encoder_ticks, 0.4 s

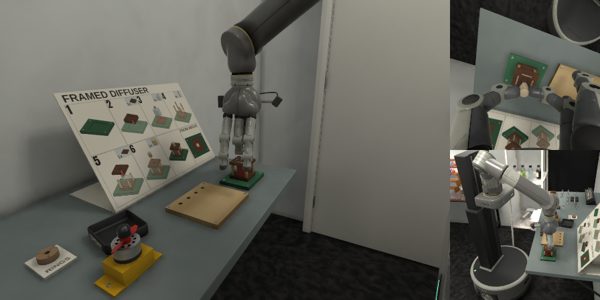R joints 62 53 53 93 -67 70 -131, 593 -259 90, 0 0 -100, -48 88 0, 11, tips 0 -20 157, 30 100 174, 0 14 159, -30 94 177. Torso joints 765. Camera 179 242 306, 66 -68 -31, -73 -69 -2
2750,2651,2653,3108,1280,2843,559,11,0,-20,157,30,100,174,0,14,159,-30,94,177,765

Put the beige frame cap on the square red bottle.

2745,2681,2644,3086,1289,2850,536,0,0,-6,150,30,94,176,0,-8,146,-30,94,177,765
